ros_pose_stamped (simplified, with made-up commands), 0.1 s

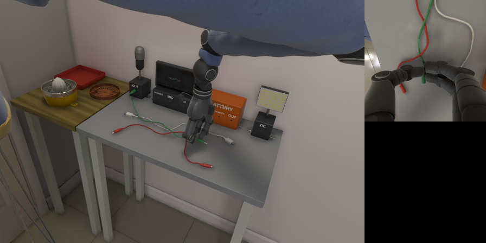R 688 -170 837, 0 0 -100, 99 15 0, 0, tips 0 -14 159, 15 7 160, -15 11 160. Base. Camera 79 -598 1415, 64 52 -57, 67 -74 8
pose: {position: {x: 0.6877, y: -0.1704, z: 0.8370}, orientation: {x: -0.651, y: -0.759, z: 0.000, w: 0.002}}
gripper: {position: 0.0000}
thumb: {thumb_x: 0.0000, thumb_y: -0.0138, thumb_z: 0.1585}
index: {index_x: 0.0152, index_y: 0.0068, index_z: 0.1600}
middle: {middle_x: -0.0152, middle_y: 0.0107, middle_z: 0.1599}
base: {forward: 0.0000, left: 0.0000, turn_left: 0.000}

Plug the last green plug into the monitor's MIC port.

pose: {position: {x: 0.6875, y: -0.1705, z: 0.8375}, orientation: {x: -0.651, y: -0.759, z: 0.000, w: 0.002}}
gripper: {position: 0.0002}
thumb: {thumb_x: 0.0000, thumb_y: -0.0078, thumb_z: 0.1555}
index: {index_x: 0.0152, index_y: 0.0018, index_z: 0.1580}
middle: {middle_x: -0.0152, middle_y: 0.0058, middle_z: 0.1580}
